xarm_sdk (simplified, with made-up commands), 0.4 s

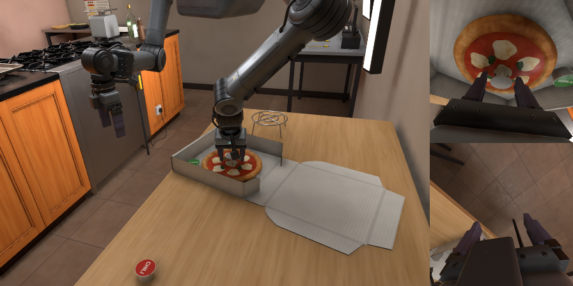R 463 19 164, 0 0 -100, 0 -100 0, 94. L 179 258 41, -30 -29 -91, 70 -72 0, 58. Base. Camera 767 894 563, -55 -68 -48, -76 65 -5
right.set_servo_cartesian([462.9, 19.2, 164.1, -180.0, 0.0, 0.0])
right.set_gripper_position(850)
left.set_servo_cartesian([179.3, 258.1, 41.2, 180.0, 25.0, 44.2])
left.set_gripper_position(524)
base.move(0.0, 0.0, 0.0)

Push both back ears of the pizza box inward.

right.set_servo_cartesian([462.8, 19.1, 164.4, -180.0, 0.0, 0.0])
left.set_servo_cartesian([196.4, 274.7, 93.9, 180.0, 24.9, 44.1])
base.move(0.1, 0.1, 0.0)
